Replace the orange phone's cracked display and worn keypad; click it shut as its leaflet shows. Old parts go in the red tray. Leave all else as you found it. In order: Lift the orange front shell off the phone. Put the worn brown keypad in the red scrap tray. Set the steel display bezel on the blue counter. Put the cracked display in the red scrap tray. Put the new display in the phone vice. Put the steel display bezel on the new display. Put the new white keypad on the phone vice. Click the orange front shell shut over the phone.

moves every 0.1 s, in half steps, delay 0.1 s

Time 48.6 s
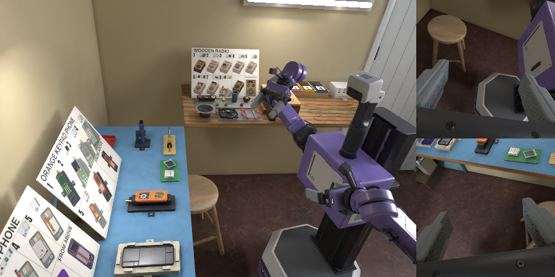C534 R563646521439562450441508581094e593667612 L599658425481555581596494526094e674679367

hold
R500496500 L500496500
R500488500e500490500 L500488500e500490500
R500476500e500476500 L500476500e500476500
R500464500e500462502 L500464500e500462500
R500450500e500450500 L500450500e500450500
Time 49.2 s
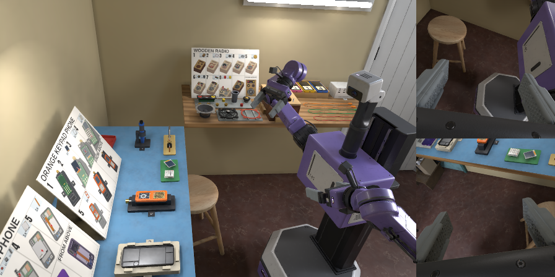C534 R563644521439562450442509581094e593666612 L599656425481555581596494526094e674678367

R500438500e500440498 L500438500e498440500
R500428500e499434496 L500428500e496434501
R500430500e499434496 L500430500e498434500
R502436500e500438498 L500436500e498438500
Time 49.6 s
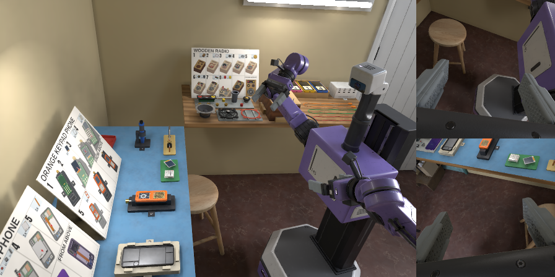C534 R563637521439562450441508581094e593657612 L599649425481555581596494526094e674670367

R500440500e500442500 L500440500e500440500
R500444500e500444500 L500444500e500444500
R500446500e500446502 L500446500e500446500
R500444500e500444500 L500444500e500444500
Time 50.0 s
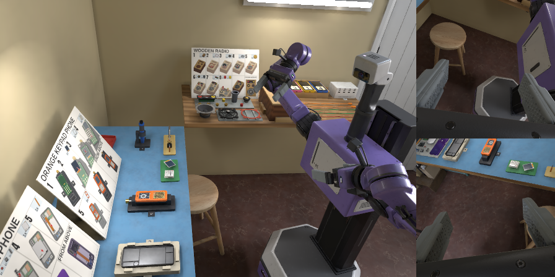C534 R563626521439562450441508581094e593648611 L599638425481555581596494526094e673660368

R500444500e500444502 L500444500e502444500
R500442500e500442500 L500442500e502442500
R500442500e500442500 L500442502e500442500
R500442500e500442500 L500442502e500442500
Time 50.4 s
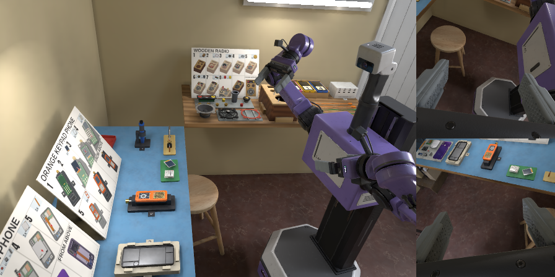C534 R563617521439562450441508581094e593639611 L599629424481555581596494526094e673651368

R500442500e500442500 L500442500e500442500
R500442500e500442500 L500442500e500442500
R500442500e500442500 L500442500e500442500
R500444500e500444500 L500442500e500444500
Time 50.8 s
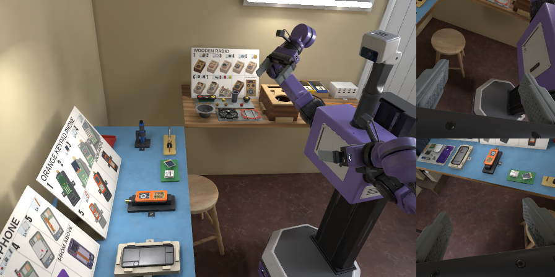C534 R563608521439562450442508581094e593630611 L599620425481555581596494526094e673642368

R500444502e500446500 L500444500e500446500
R500446502e500446500 L500446500e500446500
R500450500e500448502 L500452500e502448500
R500460500e501454506 L500460500e506454499
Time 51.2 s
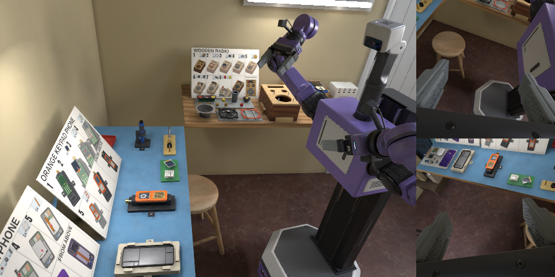C534 R563600521439562450441508581094e593622611 L599612425481555581596494526094e673634368

R500474500 L500474500
hold
hold
L500496500
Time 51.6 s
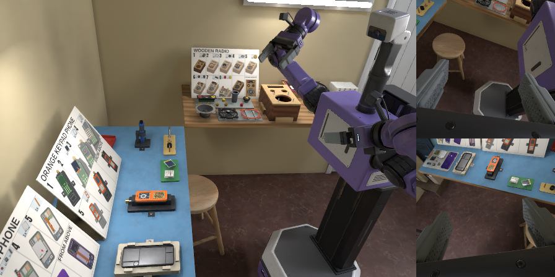C534 R563595521439562450441509581094e593616612 L599607425481555581596494526094e674628367

hold
hold
hold
hold
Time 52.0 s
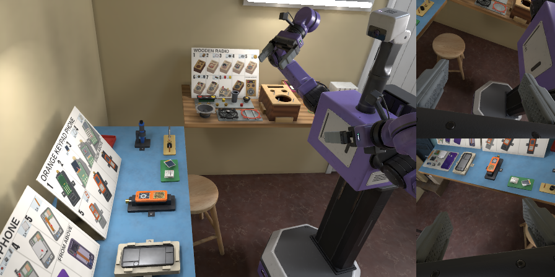C534 R563594521439562450442509581094e593616612 L599606425481555581596494526094e674628367

B503500502
B512500507
B526500514
B540501521
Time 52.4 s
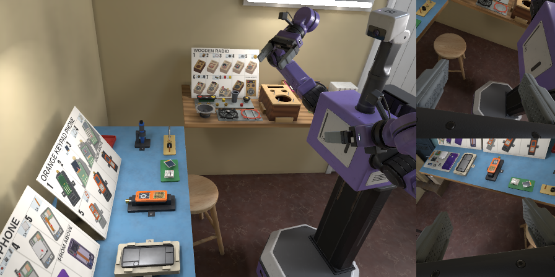C534 R561594520440561449440508580094e590616611 L598606423480555581596494527094e673628367

L489504494 B550501526
R490502494 B558502530
B563502532
B564502534
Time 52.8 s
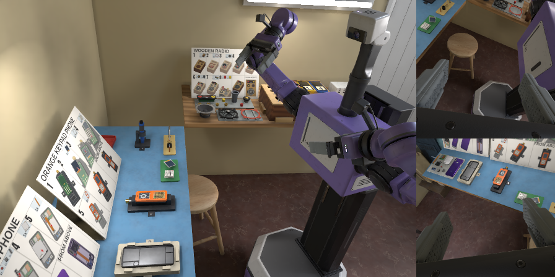C534 R538594504444562444434509575094e564616599 L583606411474555579593494535094e664628362

B562502531
B557502530
B549501525
B537501518
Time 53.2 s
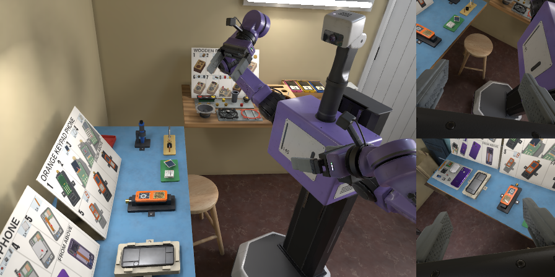C534 R514594483450562439428509569094e531616580 L567607395467555577590494543094e653628354

B524500512
hold
hold
hold
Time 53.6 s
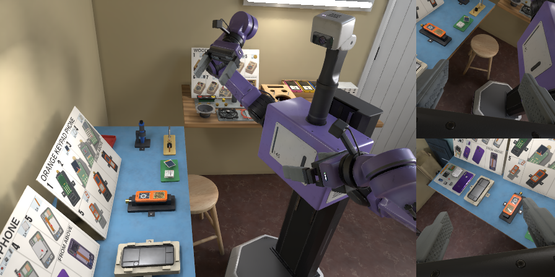C534 R507594476452562438426509566094e517616571 L562607389465555576589494546094e648628350

B501500500
R499504494499500494500
R503510485493500487500
R516512478489500476500
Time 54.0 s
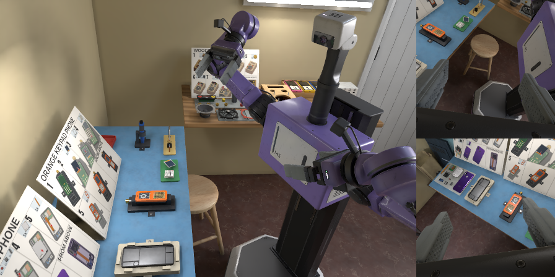C534 R507594477452562438426509567094e517616571 L563606390465555576589494546094e648628350

R529516473482500465500
R537518463477500452500
R541522452472500437500
R550518446467502423500
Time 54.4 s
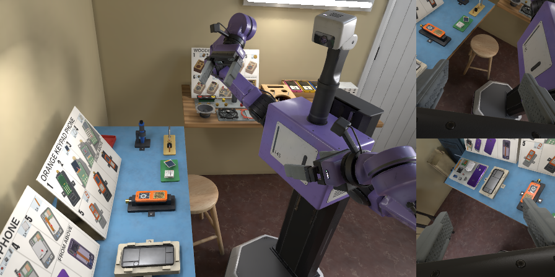C534 R511596473462564433429526565094e517616571 L563606390465555576589494546094e648628350

R557512442464504410500
R565502441461508396500
R564490439460512384500
R560474438461514369500
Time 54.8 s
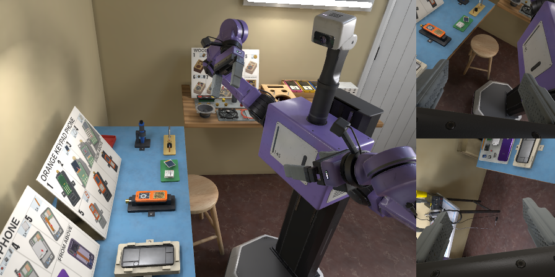C534 R520599463492560421456569557094e516618571 L563606390465555576589494546094e648628350

R550458438462516355500
R534440441463518342500
R511426446465520332500
R481414453467520323500
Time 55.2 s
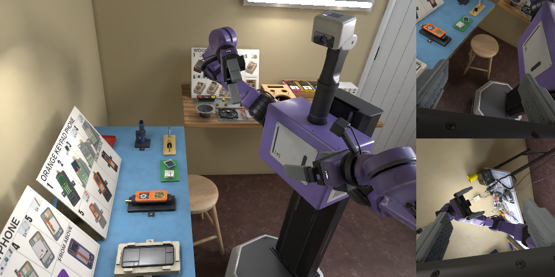C534 R528593453523537410524588542094e514621571 L563606390465555576589494546094e648628350

R446410461469520314500
R409414469470520306500e490534502
R370426477468520300500
R333450487467520296500
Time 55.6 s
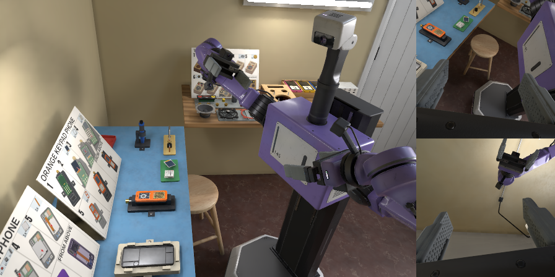C534 R521580447528494404592531525094e513625571 L563606390465555576589494546094e648628350

R303480498465522295500
R279518510461524296500
R266560525458528298500e497530505
R265606537453532304500e497530503
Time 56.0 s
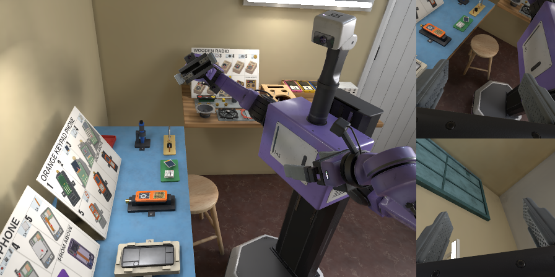C534 R492576446492464407574435519094e512629572 L563606390465555576589494546094e648628350

R274646554448538311500e499530506
R294682568446546317500e501524506
R321710580444554328500
R354730589446560338500
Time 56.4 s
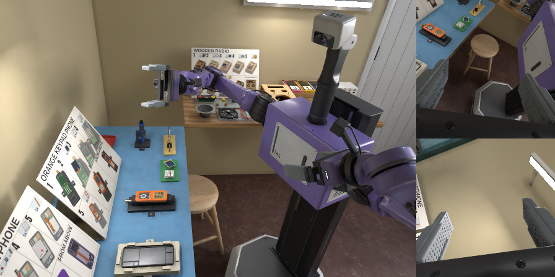C534 R458597453442477422491407535094e512634573 L563606390465555576589494546094e648628350

R390742598448566350500
R427742604453570361500
R462736605460574374500
R492720602465576387500
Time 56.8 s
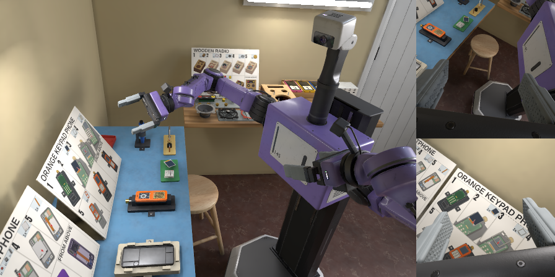C534 R440633467417518448447448567094e513637574 L563606390465555576589494546094e648628350

R515702597472574400500
R532678591479570413500
R543654583484566426500
R546628572488558437500
